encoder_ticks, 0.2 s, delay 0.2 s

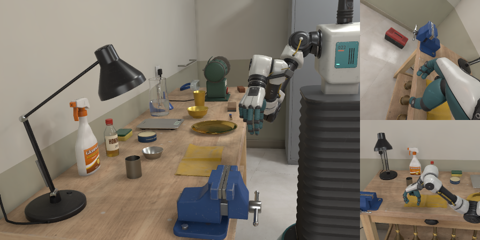R joints 29 25 111 17 -100 20, 520 -359 1024, 2 3 -100, 97 -26 1, 54, tips 15 12 124, 23 81 125, 6 81 125, -10 40 66, -22 39 59. Torso joints 369. Camera 1642 -343 1362, -94 -24 -26, -23 97 -6
2377,2333,3308,2244,905,2278,54,15,12,124,23,81,125,6,81,125,-10,40,66,-22,39,59,369

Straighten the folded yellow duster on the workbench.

done
